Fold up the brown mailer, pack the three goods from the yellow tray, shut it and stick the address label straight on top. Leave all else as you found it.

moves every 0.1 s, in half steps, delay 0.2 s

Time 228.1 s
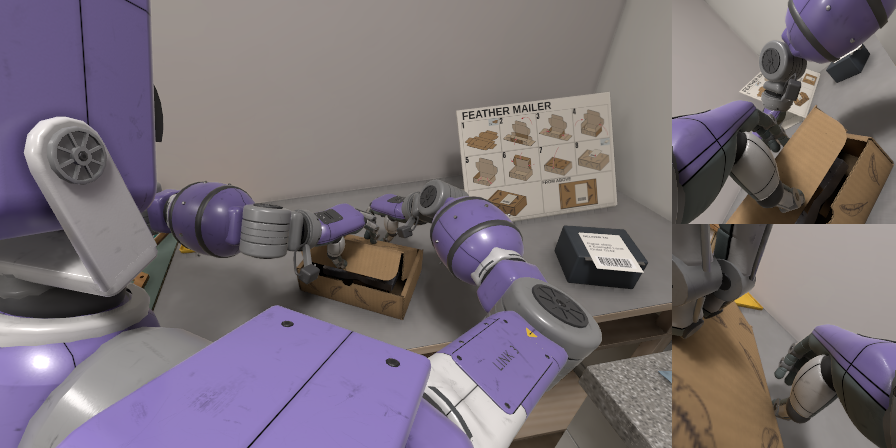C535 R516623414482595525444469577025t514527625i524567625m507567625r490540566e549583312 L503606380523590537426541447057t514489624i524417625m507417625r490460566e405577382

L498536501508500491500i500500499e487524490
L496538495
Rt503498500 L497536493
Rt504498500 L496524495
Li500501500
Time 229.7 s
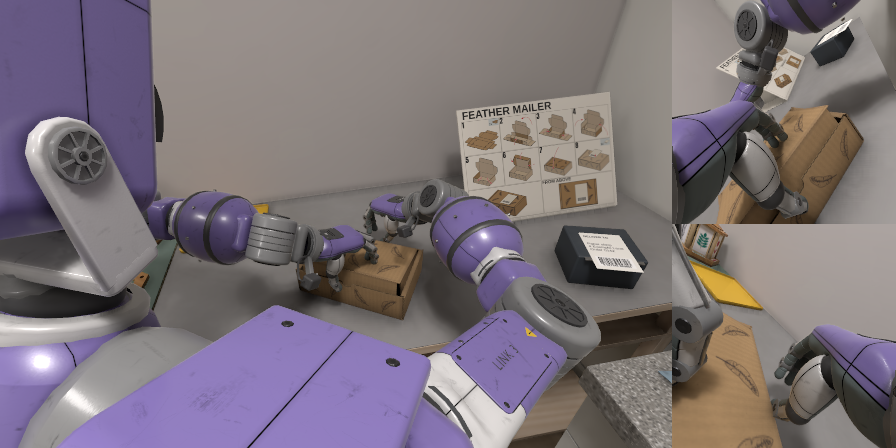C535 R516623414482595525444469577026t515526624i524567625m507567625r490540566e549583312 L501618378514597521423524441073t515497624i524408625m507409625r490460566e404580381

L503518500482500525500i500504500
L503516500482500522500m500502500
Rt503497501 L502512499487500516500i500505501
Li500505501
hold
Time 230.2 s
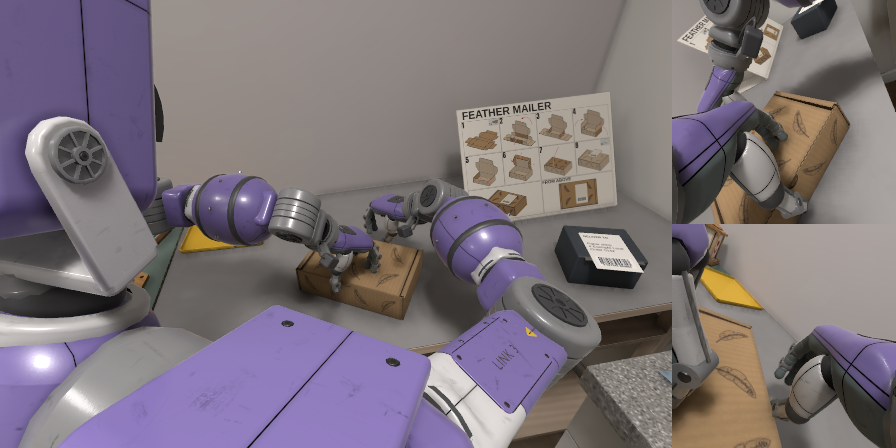C535 R516623414482595525444469577026t515526624i524567625m507567625r490540566e549583312 L501620377495600506421500439073t515497624i524408625m506411625r490460566e411576382

Li501506501
R499498498t503496500i500502500m500502500 L497506500t500497500m500503500
R500472500t503492500i500505500m500505500 L493470503498504504500t500492500i500510500m500508500
R503444498t503492500 L485434510498508501500t499488500i500512500m500512500e483458511
R516430488503506500500t500496500 L470426527501516492500t499489500i500510500m500512500
R530438476503512500500t498501499 L454450542502526486500t500489500i500510500m500505500
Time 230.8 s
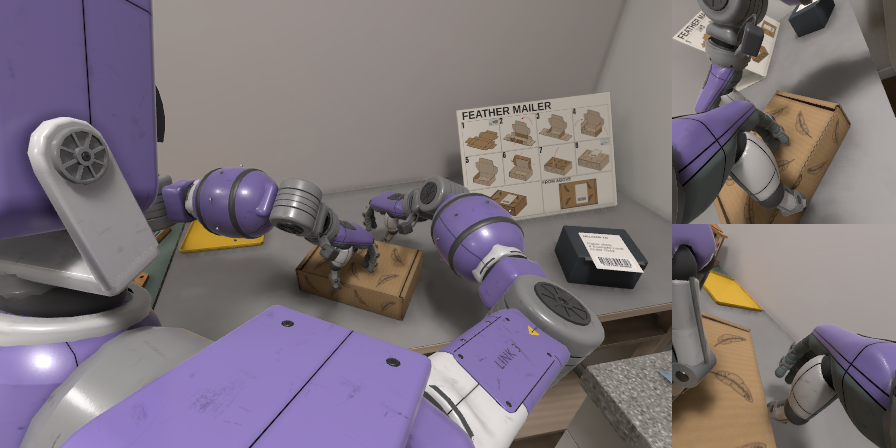C535 R516619414482595525444469577035t518521625i524571625m507571625r490540566e549582312 L500616378493600505420497440061t516492624i524415626m506417625r490460566e411575382

R545454467504518502500t497503499e543474448 L444474552502532483500t500497500i500505500m500505500
R553466460505520503500e544478439 L443484553499534483500t500498500i500505500
R558472454505520503500 L443488553499534483500i500501500m500501500
R558476454505520503500 L443490553501534482500t500494499i500504499m500502499r500499499
R557476457505522503500 L443490553501534482500t500499500i500501500m500501500r500499500
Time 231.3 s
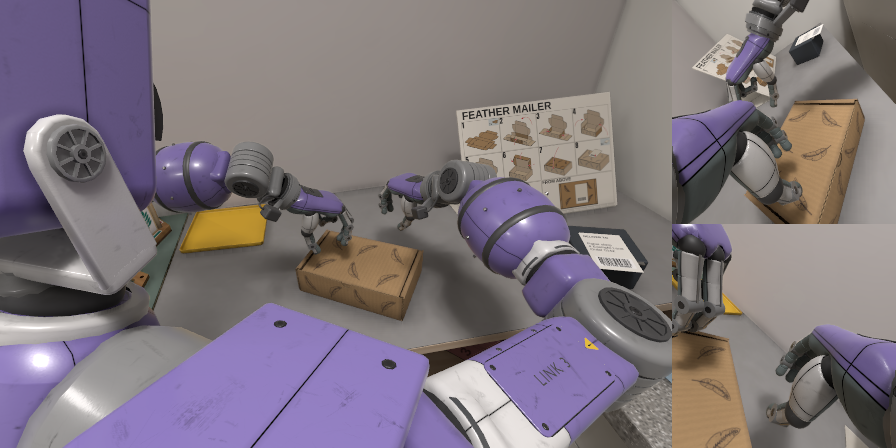C535 R526606407484594530455466583036t515521624i524572625m507572625r490540566e558575303 L488606389507600505408509461040t515481625i524426626m506427625r490460566e390569382

R557476457505522503500 L444490555501532482500t500495500i500503500m500503500r500500499
R559474455504522502500 L443488556501534482500t500501500i500499500m500499500r500500501
R556476455504520502500 L446488554502534483500i500499500m500499500
R556478455507520502500 L446490554502534483500
R555478456507520502500 L448492550502532483500
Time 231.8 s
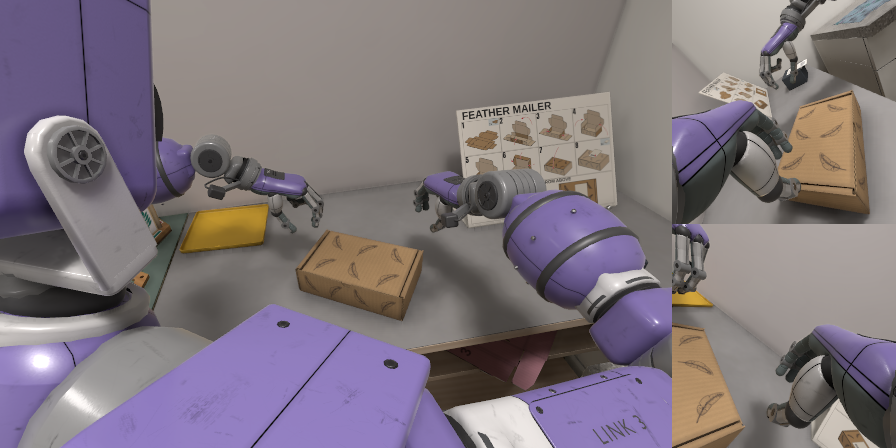C535 R541600396489592537472461588036t515521624i524572625m507572625r490540566e566572286 L474603402525597502404525490034t515478624i524428625m506428625r490460566e371568375

R534484473503514500500 L468494531500520487500
L489496512501508494500
L500500500
hold
R500502500
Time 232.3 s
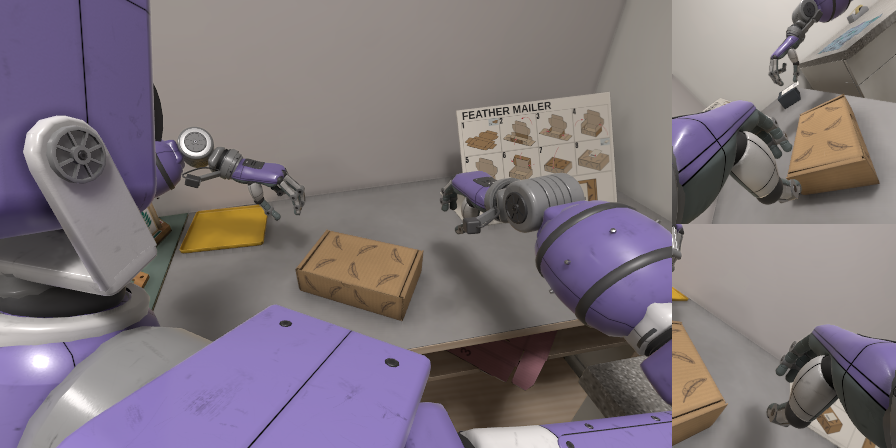C535 R550596389493591542483458589036t515521624i524572625m507572625r490540566e569570274 L466601410535594497406535507037t515479624i524428625m506428625r490459566e368572373

R507502499500502500500e502492499 L500500500
R522508498498508501500e502492493
R542514495497518500500e502490490
R564520490496528498500e503490485
R584522484498536497500e504488479
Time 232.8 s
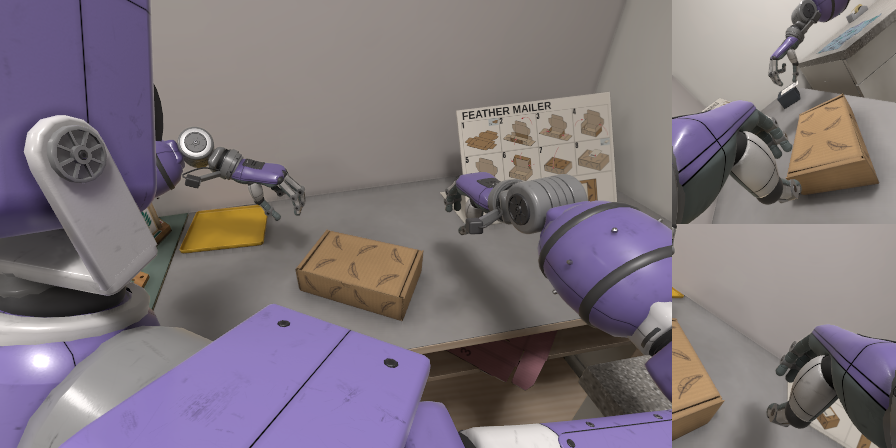C535 R553597389494591541487458590036t515521624i524572625m507572625r490540566e569569274 L466601410534594497406534507037t515479624i524428625m506428625r490459566e368572373

R601522476498542497500e504486473
R613518468502546496500e504484466
R620516461506548495500e503482469
R620510455511546494500e502484468
R614506450512544493500e501486466
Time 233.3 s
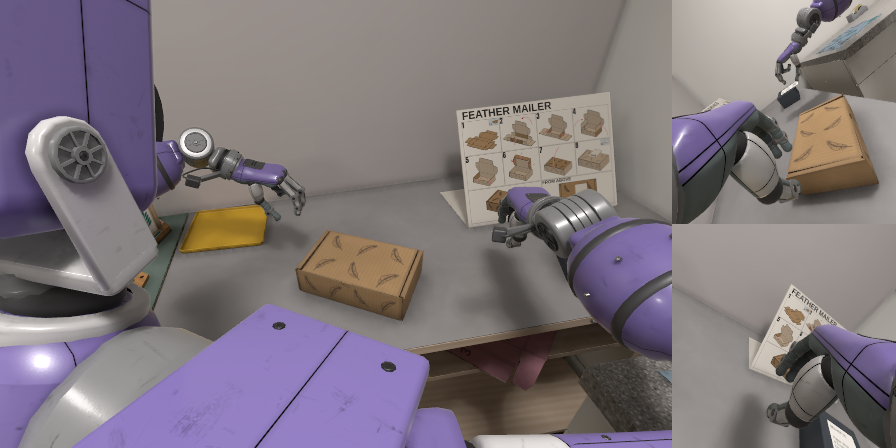C535 R578602383511591540518459589036t515521624i524572625m507572625r490540566e570566268 L466601410534594497406534507037t515479624i524428625m506428625r490459566e368572373

R607500448513540494500e500486464
R596498447516534495500e499488467
R579494452516526495500e499492470 Le497492500
R565494456513522494500e497494474
R548496464510516497500e497494477
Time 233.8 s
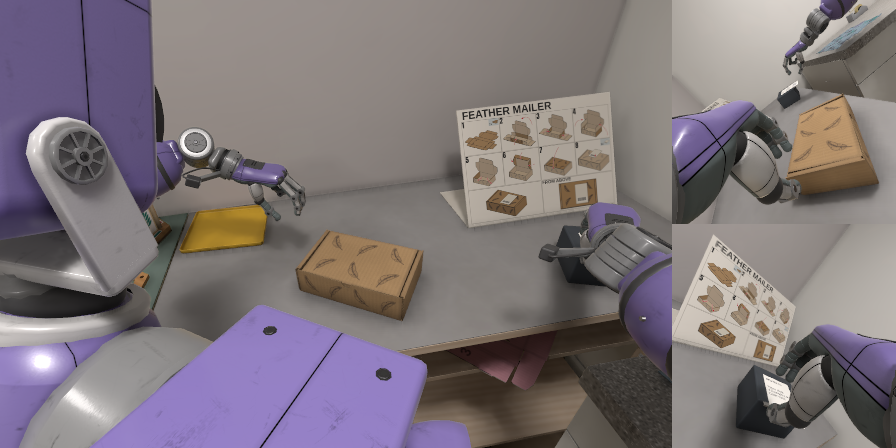C535 R606603370529585543544448573036t515521624i524572625m507572625r490540566e570562259 L466601410534594497406534507037t515479624i524428625m506428625r490459566e368572373

R533498474507510497500e499496486
R519498485506506498500
hold
hold
hold
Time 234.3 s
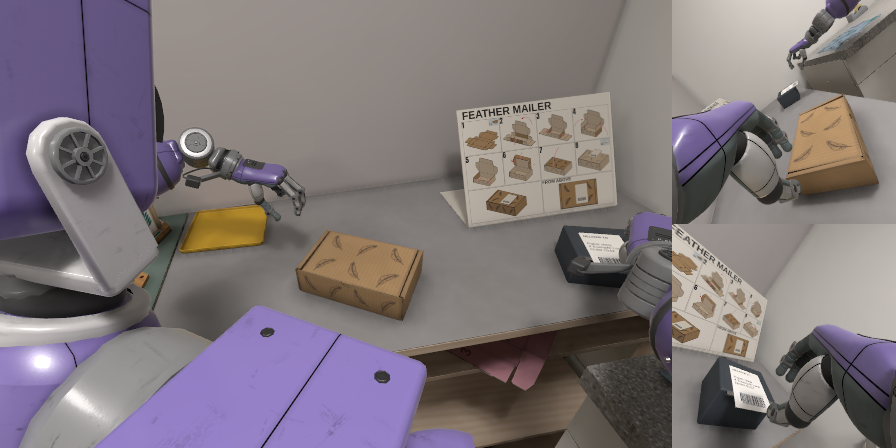C535 R616602363536581547550441563036t515521624i524572625m507572625r490540566e570561254 L466601410534594497406534507037t515479624i524428625m506428625r490459566e368571373

R500508503
R509540511
R516568520
R512558518
hold
R500500500
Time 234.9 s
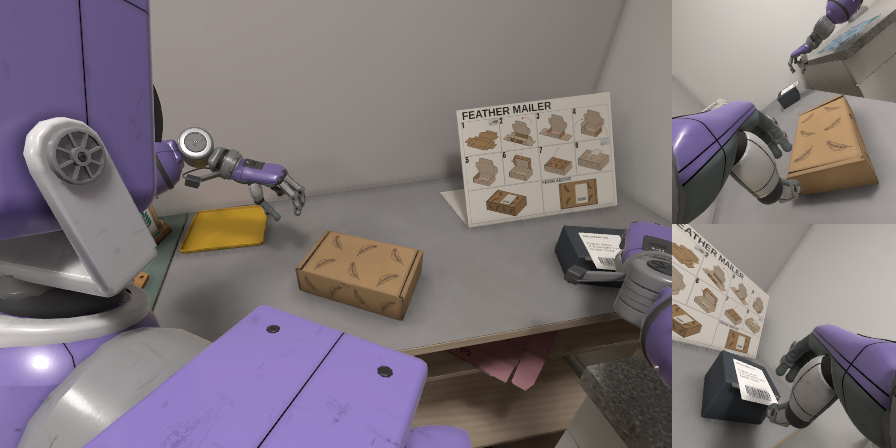C535 R618609366536581547550441563036t515521624i524572625m507572625r490540566e570564258 L466601410534594498406534507037t515479624i524428625m506428625r490459566e368571373

hold
R501502502
R504514505
R507526509
R512534511
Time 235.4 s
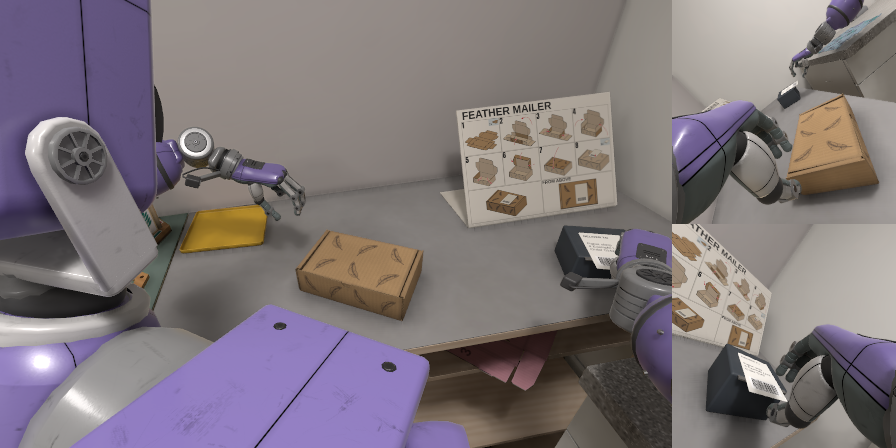C535 R618612367536581547550441563036t515521624i524572625m507572625r490540566e570565259 L466601410534594498406534507037t515479624i524428625m506428625r490459566e368571373

R514532517
R517522522
R521512527
R522502528
R521500527
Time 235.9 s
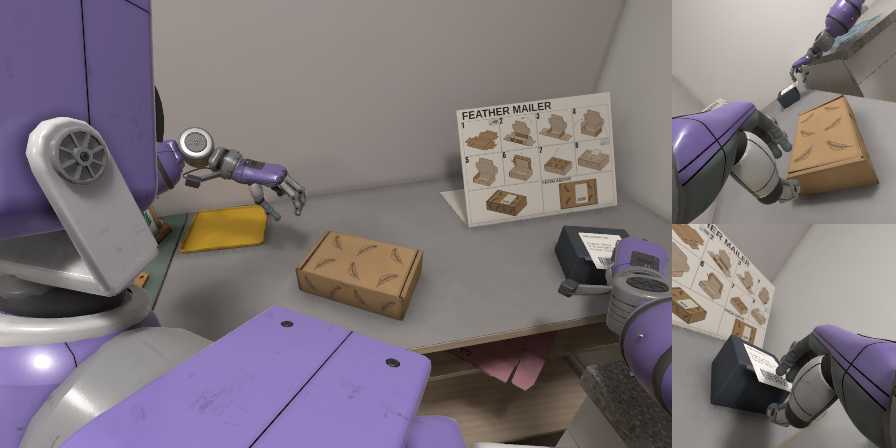C535 R621619370536581547550441563036t515521624i524572625m507572625r490540566e570570265 L466601410534594498406534507037t515479624i524428625m506428625r490459566e368571373

R514498517
hold
hold
hold
Rt500504500i500495500m500495500
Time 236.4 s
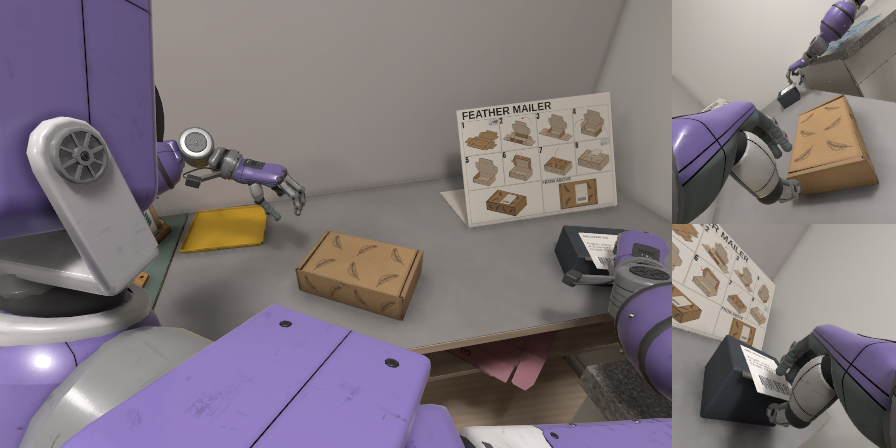C535 R626619375536581547550441563036t515521624i524572625m507572625r490540566e569571272 L466601410534594498406534507037t515479624i524428625m506428625r490459566e368571373

hold
Rt500504500i500495500m500495500
Rt500503500i500495500m500495500
Rt500503500i500495500m500495500
Rt500503500i500495500m500495500
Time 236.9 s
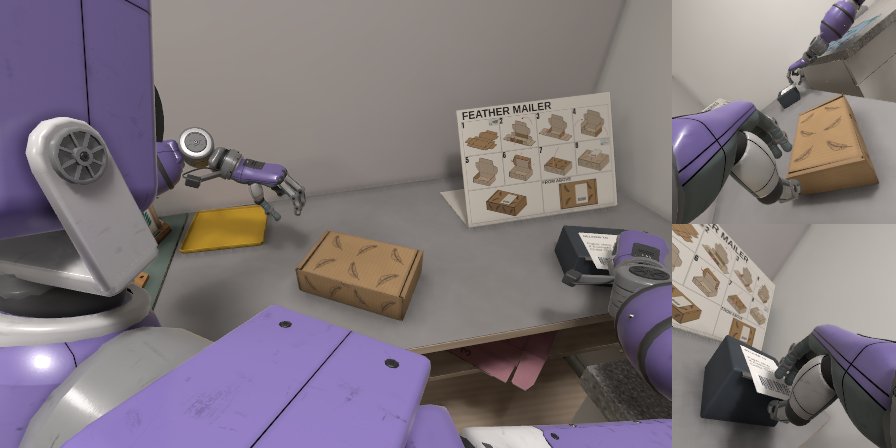C535 R626619375536581547550441563027t515525624i524567625m507567625r490540566e569571272 L466601410534594497406534507037t515479624i524428625m506428625r490459566e368571373

Rt500503500i500495500m500495500
Rt500504500i500495500m500495500
Rt500504500i500495500m500494500
Rt500504500i500495500m500499500
Rt500505500i500494500
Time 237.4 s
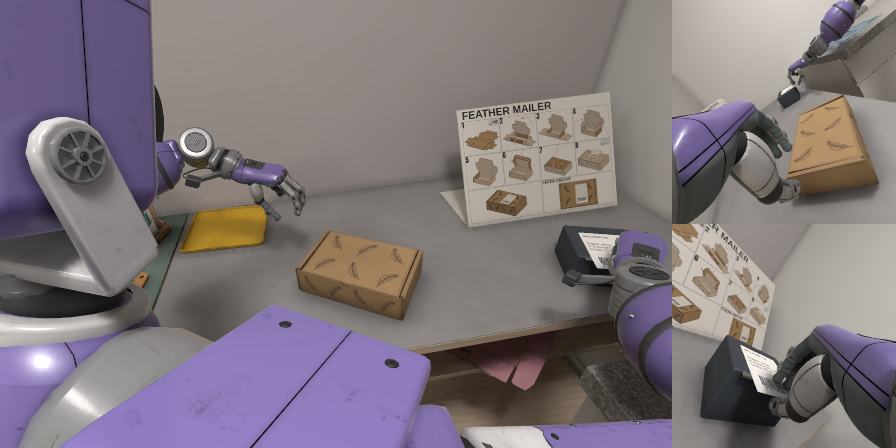C535 R626619375536581547550441563015t515529624i524559626m507560626r490540566e569571272 L466601410534594497406534507037t515479624i524428625m506428625r490459566e368571373

Rt500501500i500494500
R501502502t500505499i499498499m499496499
Rt500509498i498497498m499494498r500500498
Rt500510497r500500497
Rt501509497r500500497
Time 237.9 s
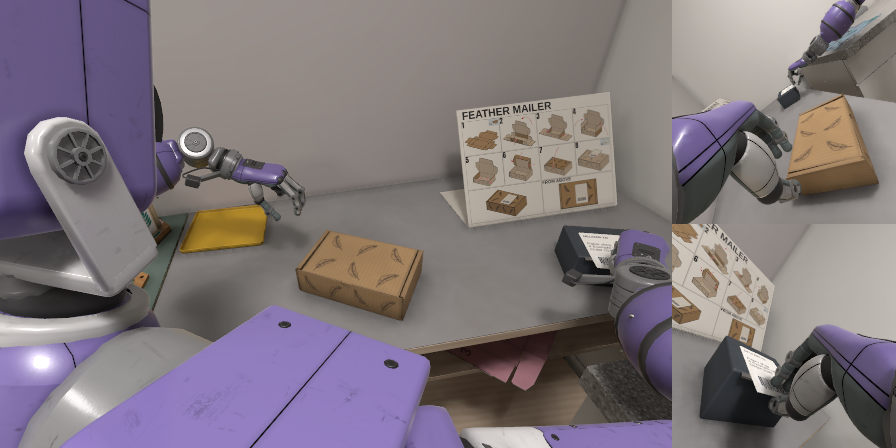C535 R625619375536581547550441563012t515529625i524555626m506558626r490540566e569571272 L466601410534594498406534507037t515479624i524428625m506428625r490459566e368571373

Rt501508498r500500497
hold
Rr500501498
Rt501509498i500497499m500495498r500501498
hold
